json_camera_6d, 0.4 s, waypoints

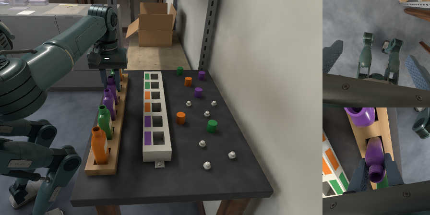R -162 -71 650, -3 79 61, -100 2 -8, 28. L -485 -525 840, -3 80 60, 72 43 -54, 110. Base. Camera 420, 3 -80 -60
{"right": {"position": [-0.162, -0.071, 0.650], "rotation": [0.076, 0.610, -0.789, -0.997, 0.023, -0.079], "gripper": 0.028}, "left": {"position": [-0.485, -0.525, 0.840], "rotation": [0.689, -0.424, 0.588, 0.725, 0.431, -0.538], "gripper": 0.110}, "base": [0.000, 0.000, 0.000]}

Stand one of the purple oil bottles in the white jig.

{"right": {"position": [-0.149, -0.141, 0.581], "rotation": [0.071, 0.612, -0.788, -0.997, 0.017, -0.076], "gripper": 0.022}, "left": {"position": [-0.485, -0.526, 0.840], "rotation": [0.688, -0.424, 0.588, 0.725, 0.430, -0.538], "gripper": 0.110}, "base": [0.000, 0.000, 0.000]}
